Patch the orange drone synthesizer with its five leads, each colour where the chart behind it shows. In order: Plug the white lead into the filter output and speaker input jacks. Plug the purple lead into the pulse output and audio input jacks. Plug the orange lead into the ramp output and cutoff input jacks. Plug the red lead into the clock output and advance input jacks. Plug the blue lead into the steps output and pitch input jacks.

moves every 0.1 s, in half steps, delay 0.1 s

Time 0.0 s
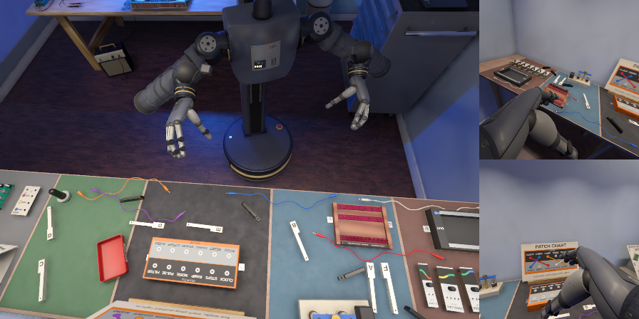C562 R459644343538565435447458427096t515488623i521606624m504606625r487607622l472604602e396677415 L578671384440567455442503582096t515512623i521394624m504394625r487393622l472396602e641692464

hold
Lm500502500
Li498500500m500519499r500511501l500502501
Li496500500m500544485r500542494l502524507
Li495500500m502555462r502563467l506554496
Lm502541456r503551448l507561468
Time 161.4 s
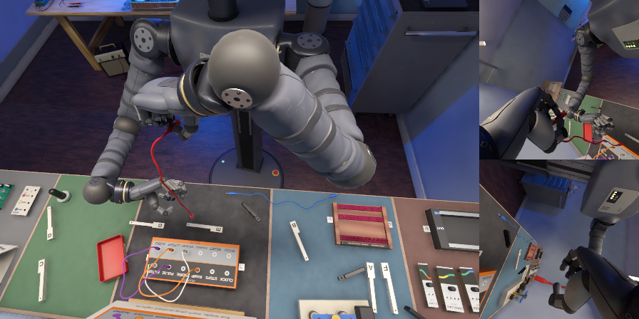C562 R446668305575540447560491579015t517526607i517568608m506544574r490540566l479538559e385674383 L464585314465593484575517437000t519465607i519445607m507455563r490457556l478458551e545605305

R515504493496492498500
R509504495
R506502498
hold
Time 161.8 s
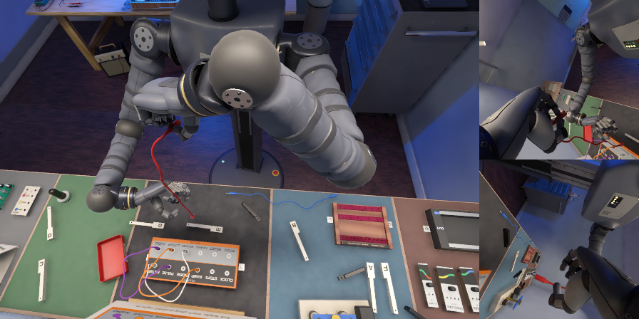C562 R449669304578538451556492583015t517526607i517568608m506544574r490540566l479538559e388673379 L464585314465592484575517437000t519465607i519445607m507455563r490457556l478458551e545605305

R503500500
hold
hold
hold
hold
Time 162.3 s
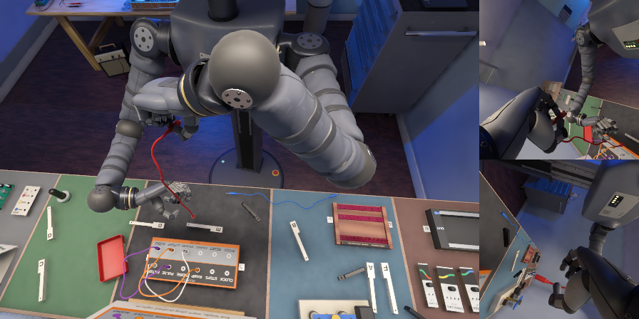C562 R449669304578538451556492582015t517526607i517568608m506544574r490540566l479538559e389673378 L464585314465592484575517437000t519465607i519445607m507455563r490457556l478458551e545605305

hold
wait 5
R500500500 Lt499488494
hold
hold
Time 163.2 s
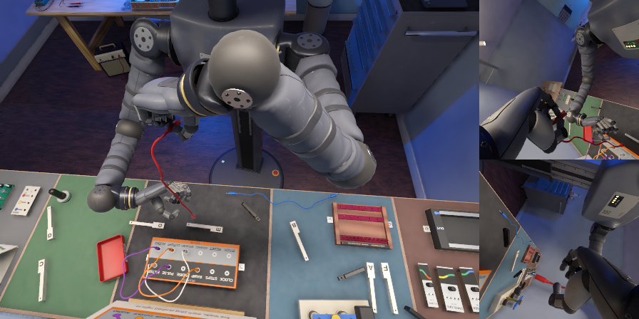C562 R449669304578538451556492582015t517526607i517568608m506544574r490540566l479538559e389673378 L464585314465593484575517437000t519465607i519445607m507455563r490457556l478458551e545605305

hold
R511518486498500501500
R523536474497500503500
R527536473
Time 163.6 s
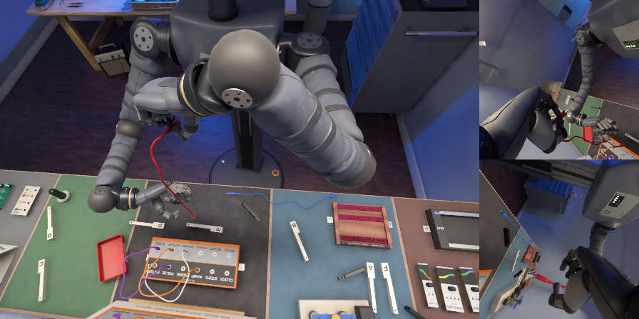C562 R450670303578538450556493582015t517526607i517568608m506544574r490540566l479538559e389673378 L463585314465593484575517437000t519464607i519445607m507455563r490457556l478458551e545605305

R523526481t500504500i500496500
R515516490t500505500i500495500
R510506497i501495500
hold
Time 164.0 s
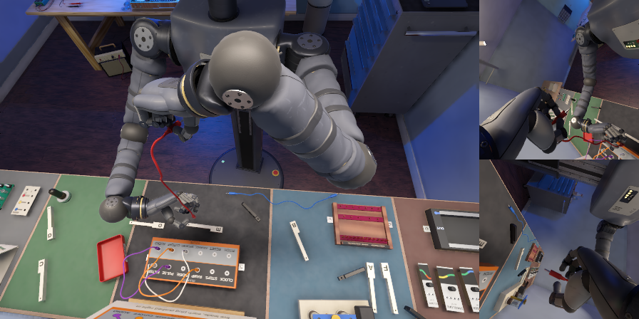C562 R455676298578538450556494583010t517529607i517565608m506544574r490540566l479538559e394674375 L464586314465592484575517437000t519464607i519445607m507455563r490457556l478458551e545605305

R500500500i500498500
Rt500501500i500495500
Rt500503500
Rt500504500i501495500
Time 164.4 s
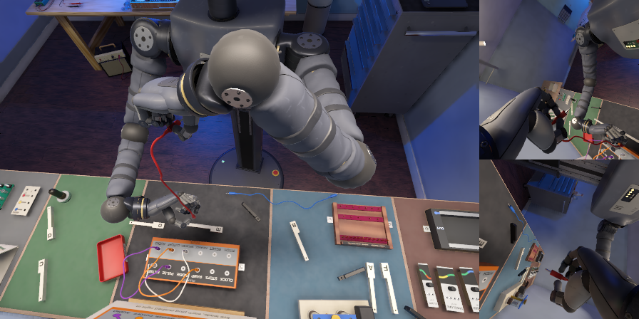C562 R455676298578538450556494583006t517531607i518562608m506544574r490540566l479538559e394674375 L463585314465592484575517437000t519464607i519445607m507455563r490457556l478458551e545605305

Ri501495500
Rt500503500i501495500
Rt500499499i500499499
Rt500502497i500497497m500500498r500500499l500501499
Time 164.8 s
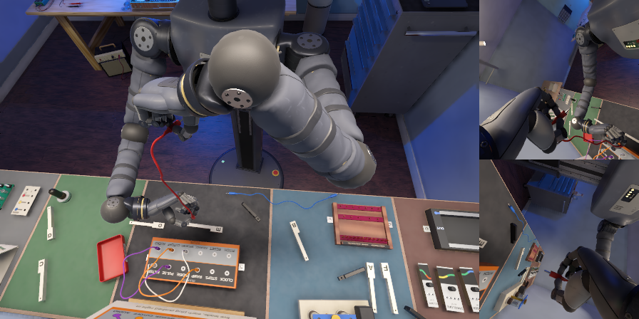C562 R455676298578538450556494583001t517534607i519557609m506544574r490540566l479538559e394674375 L463585314465592484575517437000t518464607i519445607m507455563r490457556l478458551e545605305

Rt501505496i501494496m500500497r500500497l501501498
Rt501507496i501494496m500500497l501501497
Rt501507497i501493497m500500497r500500497
Rm500500497r500500497l501500498
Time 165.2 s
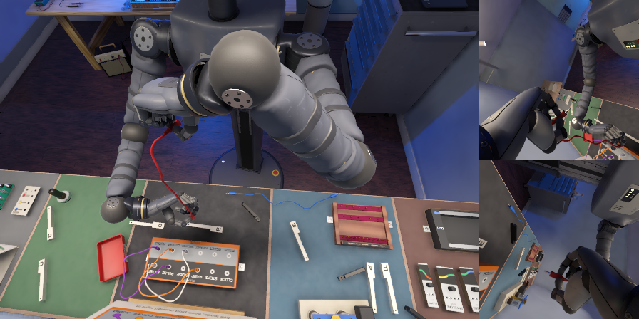C562 R455676298578538450556494583000t517535605i519555607m506544572r490540564l479539557e394674375 L464585314465593484575517437000t519464607i519445607m507455563r490457556l478458551e545605305

Rm500500497r500500497l500500498
Rt501507497m500500497r500500497l500500498
R500500500 L502504499500502500500
R498504494501502502500m500500497r500501497l500501498 L505526493495502504500e518524500
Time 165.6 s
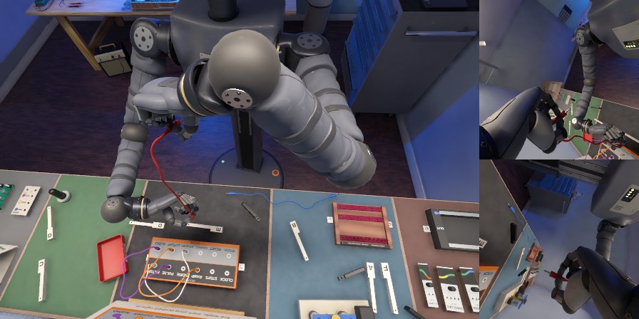C562 R455676298578538450556494583000t518535606i519555608m506544568r490540560l479540554e394674375 L464585314465593484575517437000t518464607i519445607m507455563r490457556l478458551e545605305

R497508487500504503500 L510552484490502510500e538548503
R498512481500508503500m500500497l500501498 L514580476485504517500
R497516477501510502500r500501498 L519596469481506521500
R497516477501510502500 L519604469478506523500
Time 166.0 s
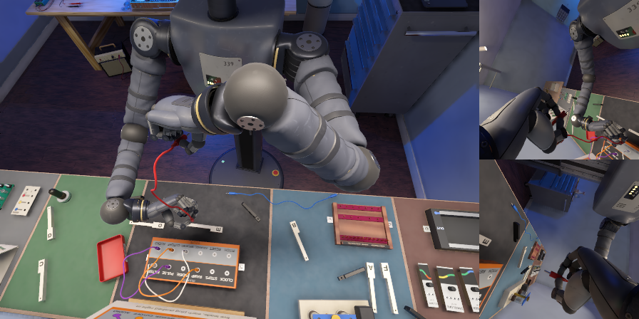C562 R455678296576539448559495581000t518535606i519555608m506544565r490541558l479541552e394674374 L465596311459589479573518434000t518464607i519445607m507455563r490457556l478458551e552615306

R495514478500510503500m500501499r499501499l500501499 L517604471476504525500
R495514481501512504500 L517604473478502523500
R496512483501512504500 L515606475478502523500
R496512483500512503500 L514606473478500523500
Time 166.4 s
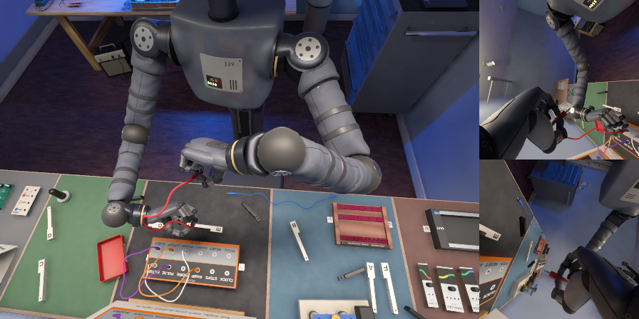C562 R453682290570541442565495576000t518535606i519555608m506545563r490542556l478542551e395674373 L468618304443575467567519429000t518464607i519445607m507455563r490457556l478458551e565638314

R496514483500510503500 L514606470478498520500
R498514481500510503500 L512606470480494516500
R498512481501510504500 L510606471482492512500
R495512481501512504500 L510606474484490508500t499488494i503514490e529548564
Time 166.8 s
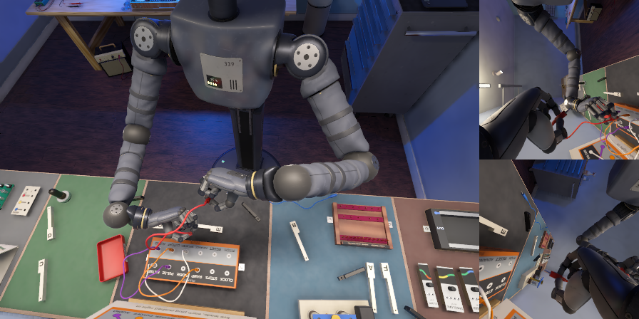C562 R453684286565543437571496570000t518535606i519555608m506545563r490542556l478542551e396674373 L471640297433559455566518427000t518464607i519445607m507455563r490457556l478458551e575657329

R493512482500512503500 L508606475487488506500e522540559
R496514483500512503500 L505606475488484502500
R496516483501510502500 L503604475489484499500
R496520483503510503500 L502604477489484496500
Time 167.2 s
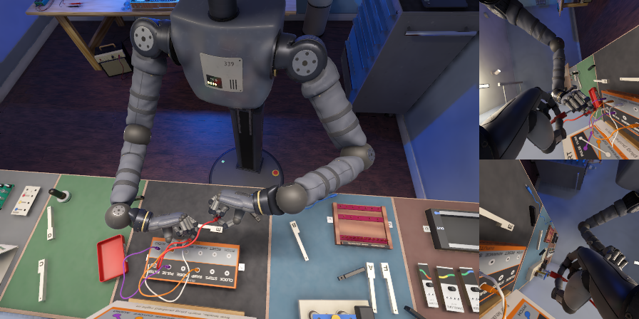C562 R451687282558545432577498564000t518535606i519555608m506545563r490542556l478542551e397674373 L473663291436551443572513431000t517464606i519445607m507455563r490457556l478458551e580666342

R496522483501512504500 L502604477491482492500
R499524486500510503500 L501604479492482491500
R500528490500508503500 L500602482494484492500
R498526494 L500592484494488492500
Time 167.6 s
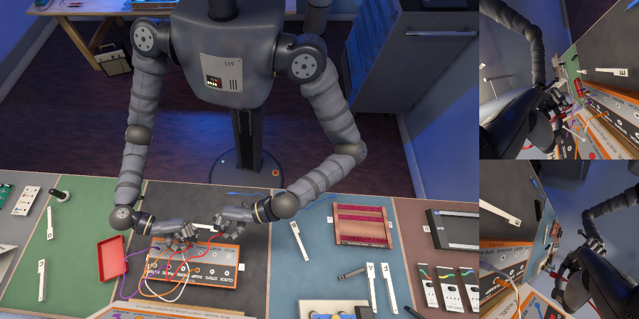C562 R450692278552547428581499558000t518535606i519555608m506545563r490542556l478542551e398675373 L473685285446549432580505440000t516464606i519445608m507455563r490457556l478458551e578673350

R497524497500502500500 L500576487495490494500
R499516498 L501554494
R500510500 L500534497499498498500
R500504500t501507498i502493496r500501500 L502518499
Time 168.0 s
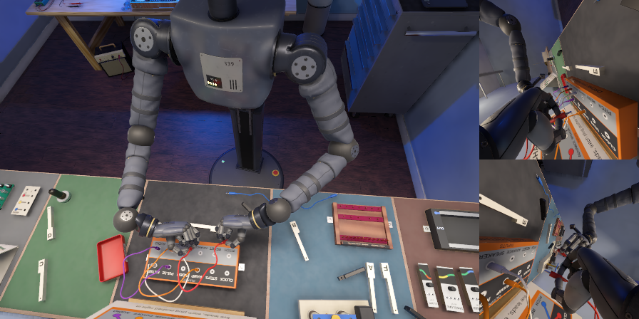C562 R450697277550547427583499556000t518535606i519555608m506545563r490542556l478542551e399676374 L474702282453549427584500446000t516464606i519445608m507455563r490457556l478458551e575677354

R501504502 L500510500
L500504500
hold
hold
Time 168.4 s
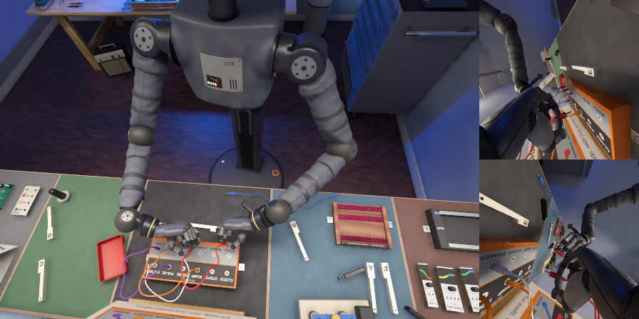C562 R450698277550547427583499556000t518535606i520555608m506545563r490543556l478542551e399676374 L474705282453549426584500446000t516464606i519445608m507455563r490457556l478458551e575678355

hold
L500502500
L502518499501496502500
L503536497501492502500
L504552492500488503500
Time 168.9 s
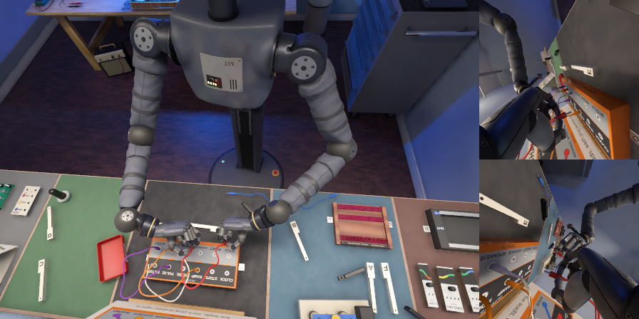C562 R450698277550547427583499556000t518535606i520555608m506545563r490543556l478542551e399676374 L474707282454549426585500447000t516464606i519445608m507455563r490457556l478458551e574678355

L502556483501484504500
L499544464502480506500
L494524445502480506500
L493510434503482503500t503489495
